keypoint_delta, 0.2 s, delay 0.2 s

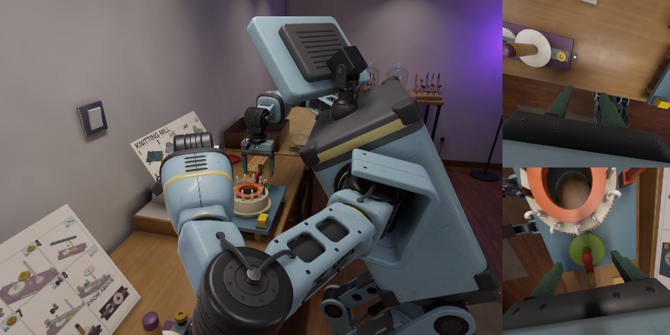R 9 479 1020, -1 100 -1, -96 -1 29, 90. L -113 408 524, 1 100 0, 30 0 95, 50. Base. Camera 620, -1 41 91, 100 4 0

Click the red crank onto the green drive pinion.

R500428433500500501500501501 L500500500 B500500500
